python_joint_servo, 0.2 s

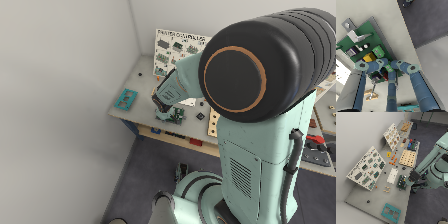R joints -47 29 118 -19 25 -58, 298 320 37, 9 2 -100, -53 85 -3, 14, tips 0 -18 146, 5 3 145, -18 11 146. Torso joints 288. Base. Camera 32 227 669, 44 13 -89, 28 -96 0
arm.servo_j([-0.818, 0.505, 2.067, -0.339, 0.437, -1.015])
arm.gripper.move(0.014)
arm.move_thumb(0.000, -0.018, 0.146)
arm.move_index(0.005, 0.003, 0.145)
arm.move_middle(-0.018, 0.011, 0.146)
torso.move(0.288)
base.move(0.000, 0.000, 0.000)

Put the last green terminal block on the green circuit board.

arm.servo_j([-0.817, 0.506, 2.067, -0.339, 0.436, -1.015])
arm.gripper.move(0.021)
arm.move_thumb(0.000, -0.023, 0.146)
arm.move_index(0.009, 0.005, 0.145)
arm.move_middle(-0.022, 0.013, 0.146)
